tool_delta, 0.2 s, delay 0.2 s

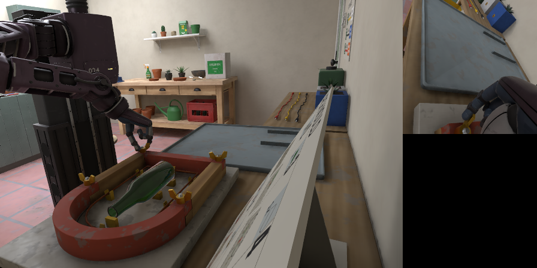R -182 238 697, 0 100 0, 89 0 45, 7, tips -1 26 101, 16 56 105, 5 37 58, -8 34 52, -17 33 47. Base. Camera 321, -2 29 96, 100 6 0

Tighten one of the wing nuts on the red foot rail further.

R497499499500499534499t513500502i497496499m500500498r500501498l500500498 B500500500
